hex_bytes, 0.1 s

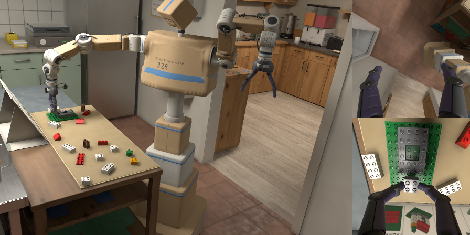R -644 762 1807, -1 100 1, 56 1 -83, 24, tips 0 -21 145, 0 20 146. L 418 447 1464, 0 100 0, -93 0 36, 126, tips 0 75 146, 0 -74 147. Base. Camera 831, 3 38 92, 100 -9 0

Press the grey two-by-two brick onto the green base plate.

80B8098197F1801801EC5800800800800800800800800800800800800000800800800800800800800800800
